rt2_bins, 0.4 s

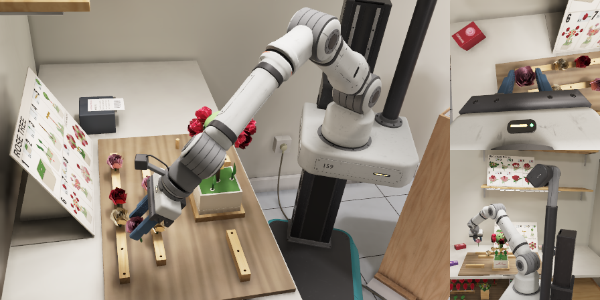R 646 -472 159, 13 -57 -81, -94 -33 8, 43. Base. Camera 1344 -227 870, -82 -9 -57, -16 98 8

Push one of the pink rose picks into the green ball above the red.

0 83 146 187 169 149 168 178 128 128 128
